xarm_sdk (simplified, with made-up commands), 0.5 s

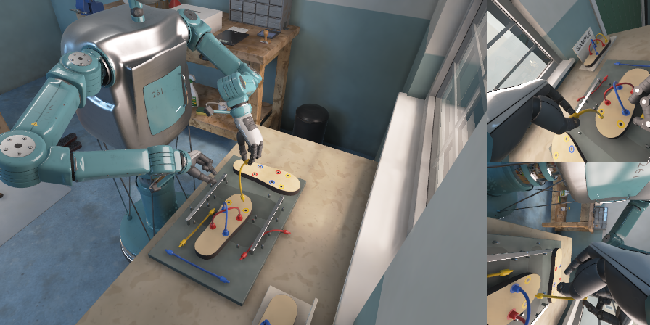R 425 -165 162, 59 35 -73, -51 86 0, 10, tips 15 30 124, 15 66 126, 6 44 74. L 503 -86 202, -1 -4 -100, -94 35 0, 2, tips 16 -34 125, 16 -58 126, 6 -44 68. Base. Camera 806 -745 817, -33 68 -65, 89 46 3
right.set_servo_cartesian([425.0, -165.3, 161.6, 180.0, 43.1, -149.6])
right.set_gripper_position(87)
right.move_thumb(15.1, 29.9, 124.2)
right.move_index(15.1, 66.1, 125.7)
right.move_middle(6.4, 43.5, 74.4)
left.set_servo_cartesian([503.5, -86.4, 201.9, 180.0, -2.2, -110.8])
left.set_gripper_position(15)
left.move_thumb(15.8, -34.0, 124.7)
left.move_index(16.3, -57.6, 125.9)
left.move_middle(6.4, -43.8, 67.7)
base.move(0.0, 0.0, 0.0)

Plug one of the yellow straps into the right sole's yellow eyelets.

right.set_servo_cartesian([435.5, -159.0, 134.6, 180.0, 43.0, -149.6])
right.set_gripper_position(89)
right.move_thumb(15.0, 30.0, 124.3)
right.move_index(15.8, 66.6, 125.6)
right.move_middle(6.3, 43.5, 74.5)
left.set_servo_cartesian([493.8, -96.5, 201.7, 179.9, -0.1, -119.4])
left.set_gripper_position(0)
left.move_thumb(17.1, -39.0, 123.6)
left.move_index(16.9, -53.1, 124.5)
left.move_middle(6.4, -43.8, 68.3)
